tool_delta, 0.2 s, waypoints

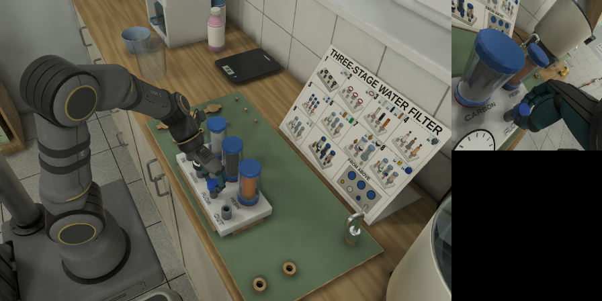R -37 724 581, 0 100 0, 74 0 -67, 22, tips 13 22 104, 18 57 105, 3 58 105. Base. Camera 822, 0 72 69, 100 1 0

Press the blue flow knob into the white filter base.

R502499506500500500485t502519494i499488496m501494498 B500500500
